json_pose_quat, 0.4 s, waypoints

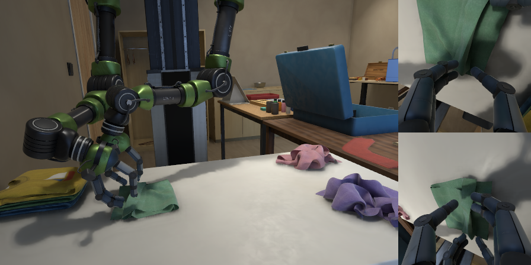R 461 -124 848, -8 44 -89, 7 -89 -45, 23, tips 0 -20 145, 12 19 147, -12 19 147. L 343 -140 847, -5 28 -96, 24 -93 -28, 22, tips 0 20 145, 12 -19 147, -12 -19 146. Base. Camera 1055 51 1149, -97 3 -24, 4 100 -4
{"right": {"position": [0.461, -0.124, 0.848], "rotation": [0.229, -0.972, -0.043, 0.032], "gripper": 0.023, "thumb": [0.000, -0.020, 0.145], "index": [0.012, 0.019, 0.147], "middle": [-0.012, 0.019, 0.147]}, "left": {"position": [0.343, -0.140, 0.847], "rotation": [0.143, -0.982, -0.123, 0.009], "gripper": 0.022, "thumb": [0.000, 0.020, 0.145], "index": [0.012, -0.019, 0.147], "middle": [-0.012, -0.019, 0.146]}, "base": [0.000, 0.000, 0.000]}

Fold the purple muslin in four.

{"right": {"position": [0.460, -0.091, 0.865], "rotation": [0.090, -0.994, -0.068, 0.009], "gripper": 0.022, "index": [0.012, 0.020, 0.147]}, "left": {"position": [0.337, -0.112, 0.863], "rotation": [0.057, -0.987, -0.149, 0.002], "index": [0.012, -0.019, 0.146], "middle": [-0.012, -0.020, 0.146]}}
